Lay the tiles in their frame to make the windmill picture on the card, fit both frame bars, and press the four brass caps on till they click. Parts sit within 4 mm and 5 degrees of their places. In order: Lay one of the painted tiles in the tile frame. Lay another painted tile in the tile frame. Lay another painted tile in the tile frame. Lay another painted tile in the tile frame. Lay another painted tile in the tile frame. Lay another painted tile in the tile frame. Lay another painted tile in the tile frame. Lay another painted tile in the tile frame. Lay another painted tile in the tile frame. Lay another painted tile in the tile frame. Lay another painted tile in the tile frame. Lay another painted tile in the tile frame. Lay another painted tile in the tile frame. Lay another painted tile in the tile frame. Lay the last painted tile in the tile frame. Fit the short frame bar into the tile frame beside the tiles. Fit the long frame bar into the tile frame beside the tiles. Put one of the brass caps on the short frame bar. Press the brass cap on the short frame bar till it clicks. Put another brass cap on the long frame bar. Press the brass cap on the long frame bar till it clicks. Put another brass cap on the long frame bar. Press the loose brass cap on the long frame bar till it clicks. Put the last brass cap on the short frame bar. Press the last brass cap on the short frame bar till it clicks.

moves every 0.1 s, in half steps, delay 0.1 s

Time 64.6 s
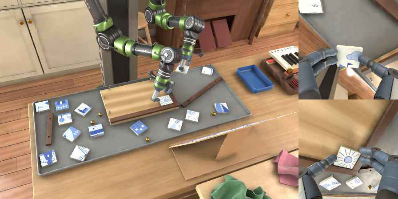C547 R525722465511599513563483576050t500466631i512533632m488533632e459678517 L554716510500600500462500407045t500531629i512469631m488469631e515686595

R496470501
hold
R498492501
hold
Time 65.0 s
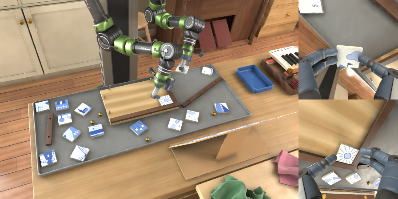C547 R525718465511599513563483576050t500466631i512533632m488533632e459678517 L554716510500600500462500407045t500531629i512469631m488469631e515686595

hold
hold
R492496501
R480494498500498500500 L498498501
R451490493498494501500 L494498496500504500500
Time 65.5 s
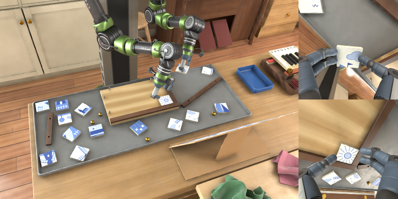C547 R524717464511599513563483576050t500466631i512533632m488533632e458678517 L554716510500600500462500407045t500531629i512469631m488469631e515686595

R418490487496490501500 L487498485500510500500
R383492481494486502500 L468498460500522500500
R358496477492484502500 L449498433500536500500
R344498473492486502500 L426498402500550500500
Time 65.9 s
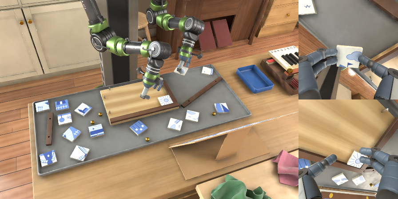C547 R506716461509599511557486581050t500466631i512533632m488533632e446683521 L550716504500600501451501413045t500531629i512469631m488469631e519687591

R340500472493488504500 L411498380500558500500
R340500472494490506500 L401498368500560500500
R340500472492492507500 L397498363498560501500
R340498472492494507500 L397498363499556503500
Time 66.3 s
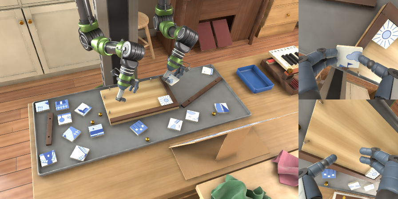C547 R477716456506600507551490585050t500466631i512533632m488533632e431687530 L533716482501600501423502436045t500531629i512469631m488469631e527688572

R340500474494496506500 L398496367499552503500
R340500474494498506500 L409496382499544503500
R345500475494500506500 L426496402497536503500
R362500477494500506500 L449498434497524503500
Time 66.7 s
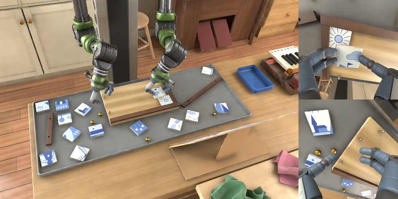C547 R452716451504600504550494586050t500466631i512533632m488533632e424688537 L518716462501600501409501458045t500531629i512469631m488469631e528685554

R385500483494500506500 L473498462
R422498487 L489498485498504501500
R456498493
R482498497
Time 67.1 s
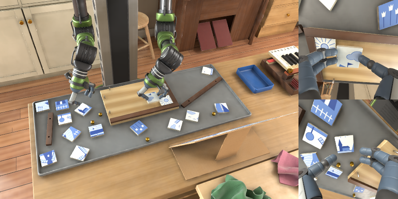C547 R432716448501600501550498587050t500466631i512533632m488533632e422688542 L513716455500600500406500465045t500531629i512469631m488469631e527682544

R494500500
hold
hold
R501498502
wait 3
R503498501
hold
hold
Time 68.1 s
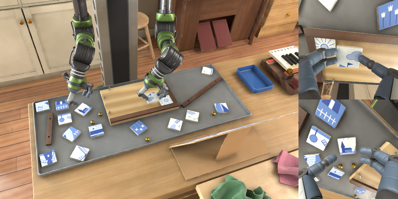C547 R431716447501600501550499586050t500466631i512533632m488533632e422688542 L513716455500600500406500465045t500531629i512469631m488469631e527682544

hold
R499532503498500501500 L500522500
R499564503 L500544500
R499574504 L498550501
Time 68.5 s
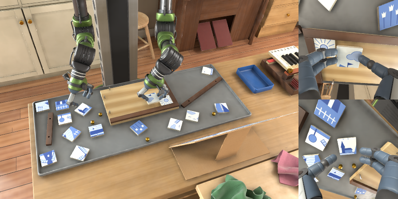C547 R431721447500600501550499587050t500466631i512533632m488533632e421688543 L513720454500600500406500465045t500531629i512469631m488469631e527682545

R499560503 L500540500498500501500
R501540502 L501526497
R501526502 L503518497
R501514502
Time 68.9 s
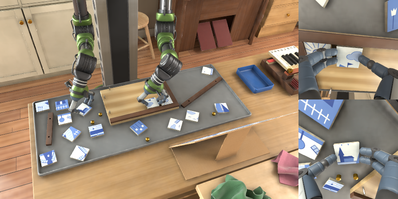C547 R431730447500600501550499587050t500466631i512533632m488533632e421688545 L513726454500600500406500465045t500531629i512469631m488469631e527682546

Rt500504498i500496498m500496498 Lt500491497i500507498m500507498
R499506503t500505499m500500499 L498498501501500497500t500497499i500503499m500503499
Ri500501500m500501500 L496496501502500493500t500501500i500499500m500499500
Rt500505500i500501501 L489494504506500481500t500502501i500498502m500498502
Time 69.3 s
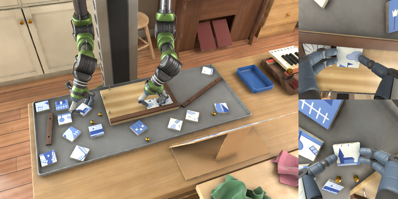C547 R431731447500600500550500587048t500468630i512532631m488533631e421688546 L513726454501600500406501465045t500531629i512469631m488469631e526682545

R501504504t500501500i500499500m500499500 L483492507512502471500i500497502m500497502
Rt500504498i500496499m500496499 L485494507511502475500t500502501i500498501m500498501
R501502504 L494498506t500502501
R501500504 L508500506
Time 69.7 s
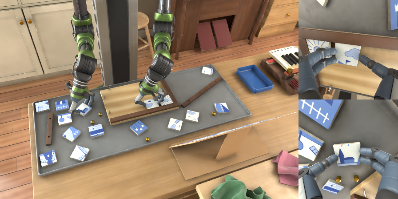C547 R431731447500600500550500587046t500469629i512532631m488532631e421688546 L511725455515599506407516466049t500533630i512466633m488466633e524681543

R501498504m500497499 L520500508
L524500509
R499496503 L522500510
R499494503t500505499i500496499m500497499 L514500506
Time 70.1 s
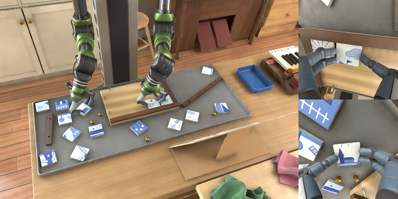C547 R431731447500600501550499587045t500469629i512531631m488531631e421688546 L514726456515599506407516467051t500534631i512466632m488466632e525681544

R501492502 L508498504m500501500
L501492502
R501494502t500507498i500495499m500495499 L494482500t500500501
R501492502 L492472501
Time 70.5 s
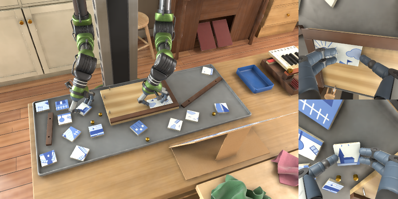C547 R431730447500600501550499587045t500470629i512532631m488532631e421688546 L515725456515599506407516467051t500534631i512466632m488467633e525681544

R501488502t500508497i500494498m500494498 L492464501i500501500
R501480502 L496464501
R501470502t500509497i500492498m500493498 L496472501
R501456502 L498482501
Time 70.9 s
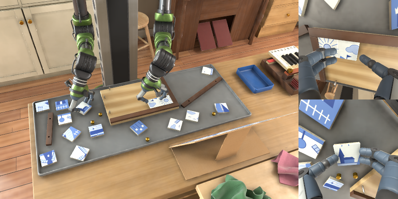C547 R431727447500600500550499586045t500470629i512532631m488532631e421688545 L514719456515599506407516467050t500534632i512467632m488467633e524681542

R501448502t500510496m500492498
R501446502t500511495i500491497m500492497 L501496502
R499454503
R499470503
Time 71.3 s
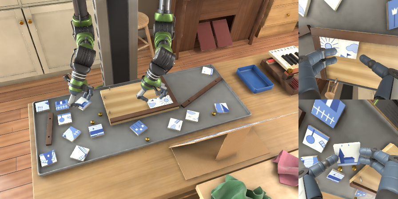C547 R431718448500600500550500587045t500470629i512532631m488532631e422688543 L514718456515599506407516467050t500534632i512467632m488467633e524681542

hold
hold
hold
R505494503494506500500 L505498496500502500500
R510492505489512497500 L513496489499508503500
